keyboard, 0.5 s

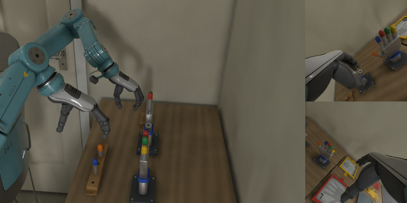R -157 526 695, 0 100 0, 100 0 -5, 96, tips 15 -12 123, 21 106 124, 4 106 125. L -61 669 1038, 1 100 1, -100 1 0, 39, tips 15 -19 125, 24 -73 126, 7 -74 126. Camera 1735, 2 53 85, 100 -4 0

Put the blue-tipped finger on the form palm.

L> a65 f71 s58 q8
